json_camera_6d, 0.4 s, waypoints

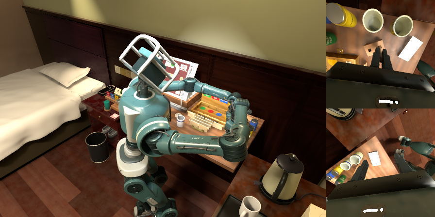R 360 156 1077, 0 82 57, -84 31 -45, 74. L 443 124 1309, 13 87 47, -67 42 -61, 7. Base. Camera 1239, 0 -82 -57
{"right": {"position": [0.360, 0.156, 1.077], "rotation": [0.544, 0.478, -0.690, -0.839, 0.309, -0.447], "gripper": 0.074}, "left": {"position": [0.443, 0.124, 1.309], "rotation": [0.729, 0.239, -0.641, -0.673, 0.423, -0.607], "gripper": 0.007}, "base": [0.000, 0.000, 0.000]}

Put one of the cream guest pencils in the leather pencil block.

{"right": {"position": [0.360, 0.156, 1.077], "rotation": [0.544, 0.471, -0.695, -0.839, 0.310, -0.446], "gripper": 0.074}, "left": {"position": [0.444, 0.136, 1.317], "rotation": [0.734, 0.243, -0.634, -0.669, 0.424, -0.611], "gripper": 0.024}, "base": [0.001, 0.000, 0.000]}
